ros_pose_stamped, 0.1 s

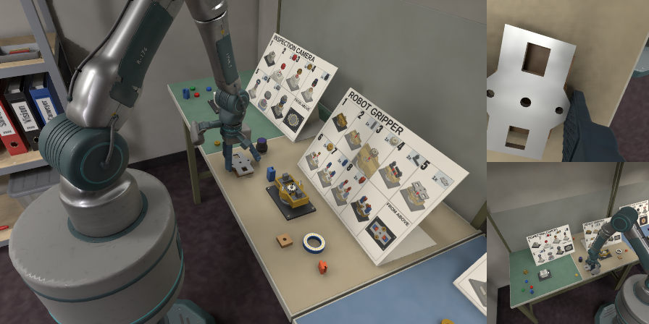R 408 186 17, -5 0 -100, -100 4 5, 87. Base. Camera 102 -575 706, 33 70 -63, 91 -42 0
pose: {position: {x: 0.4079, y: 0.1861, z: 0.0175}, orientation: {x: 0.694, y: -0.719, z: -0.019, w: 0.017}}
gripper: {position: 0.0872}
base: {forward: 0.0000, left: 0.0000, turn_left: 0.000}

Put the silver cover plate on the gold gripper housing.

pose: {position: {x: 0.4075, y: 0.1866, z: 0.0172}, orientation: {x: 0.694, y: -0.719, z: -0.019, w: 0.017}}
gripper: {position: 0.0662}
